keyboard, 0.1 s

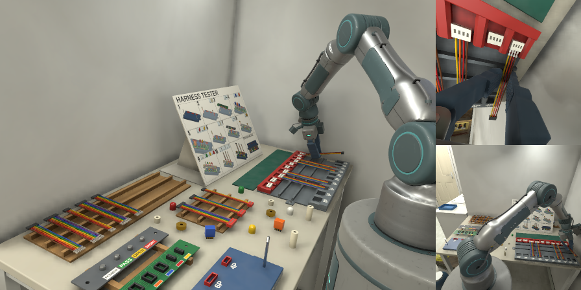R 440 435 1309, 39 91 17, 35 -32 88, 13. Base. Camera 466, 3 31 95, 100 -8 0

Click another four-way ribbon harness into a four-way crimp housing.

> a2 w1 x6
